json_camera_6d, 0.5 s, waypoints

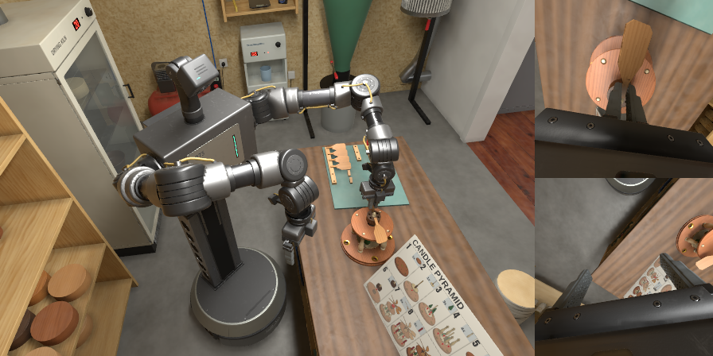R 90 184 936, 8 70 71, 48 -65 59, 110. L 400 102 1267, 8 66 74, 99 -12 1, 9. Base. Camera 1219, -8 -70 -71
{"right": {"position": [0.090, 0.184, 0.936], "rotation": [-0.872, -0.295, 0.390, 0.483, -0.648, 0.590], "gripper": 0.110}, "left": {"position": [0.400, 0.102, 1.267], "rotation": [-0.096, -0.737, 0.669, 0.992, -0.124, 0.006], "gripper": 0.009}, "base": [0.000, 0.000, 0.000]}

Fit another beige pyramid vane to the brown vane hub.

{"right": {"position": [0.090, 0.184, 0.937], "rotation": [-0.872, -0.295, 0.390, 0.483, -0.647, 0.590], "gripper": 0.110}, "left": {"position": [0.401, 0.109, 1.275], "rotation": [-0.097, -0.738, 0.668, 0.992, -0.130, 0.000], "gripper": 0.000}, "base": [0.000, 0.000, 0.000]}
